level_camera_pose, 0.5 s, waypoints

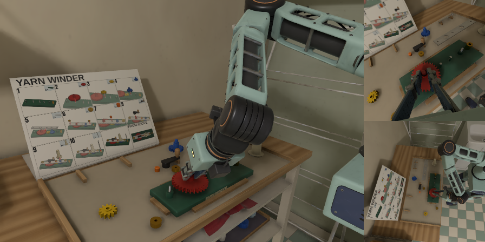R 41 338 557, -23 74 63, 94 0 34, 19. Base. Camera 416, 2 34 94, 100 -4 0
R510584389477574563594500534019 B500500500

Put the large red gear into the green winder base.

R510587389477574563594500534011
